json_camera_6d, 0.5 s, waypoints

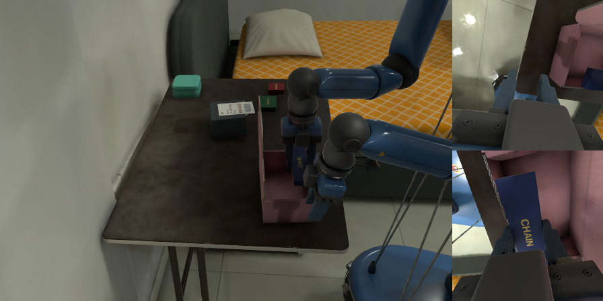R 189 30 1214, 5 82 56, -100 3 5, 44. L 191 124 1026, -16 70 69, 2 -70 72, 34. Camera 828, -4 -82 -57
{"right": {"position": [0.189, 0.030, 1.214], "rotation": [-0.026, 0.567, -0.824, -0.998, 0.026, 0.050], "gripper": 0.044}, "left": {"position": [0.191, 0.124, 1.026], "rotation": [-0.987, -0.126, -0.098, 0.018, -0.699, 0.715], "gripper": 0.034}}

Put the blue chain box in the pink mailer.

{"right": {"position": [0.185, 0.075, 1.247], "rotation": [-0.026, 0.566, -0.824, -0.998, 0.025, 0.049], "gripper": 0.041}, "left": {"position": [0.191, 0.124, 1.027], "rotation": [-0.987, -0.126, -0.098, 0.019, -0.698, 0.715], "gripper": 0.034}}
